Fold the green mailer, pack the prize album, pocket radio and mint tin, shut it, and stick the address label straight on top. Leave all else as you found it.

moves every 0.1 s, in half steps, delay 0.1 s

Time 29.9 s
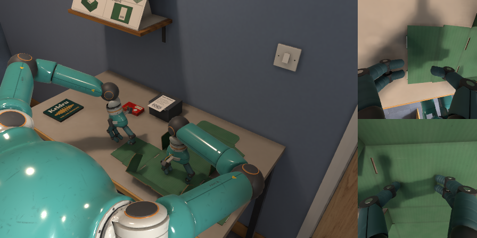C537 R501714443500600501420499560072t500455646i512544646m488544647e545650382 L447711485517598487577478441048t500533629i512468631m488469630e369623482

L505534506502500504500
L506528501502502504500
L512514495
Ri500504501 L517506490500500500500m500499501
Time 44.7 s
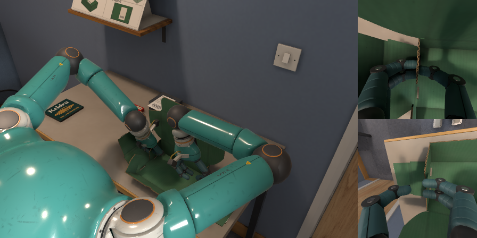C537 R515689415524596483424529558020t500480628i512518630m488518630e554625373 L477708471520592534580505440000t500508629i512493630m488494630e410616482

Re500490498
hold
hold
L500508498
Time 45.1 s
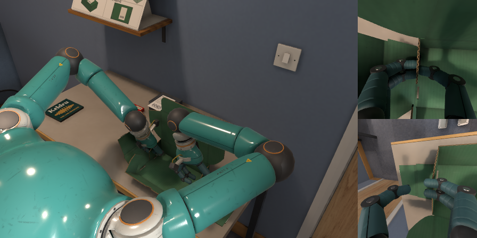C537 R517689413526595481424532557023t500479629i512520630m488520630e554622372 L477708471520592534580505440000t500508629i512493630m488494630e410617482

hold
R498508496
R495518490500502498500
R495526488
R497530494
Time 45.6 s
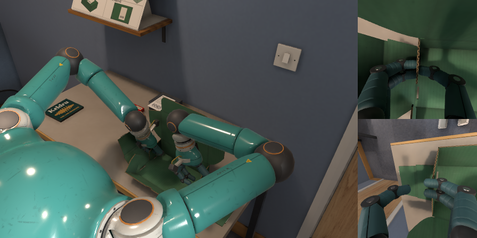C537 R516691412526595480425533557023t500479629i512520630m488520630e554623372 L477708471520592534580505440000t500508629i512493630m488494630e410617482

R504526504
R514518519
R521514530
R524516534i500503502
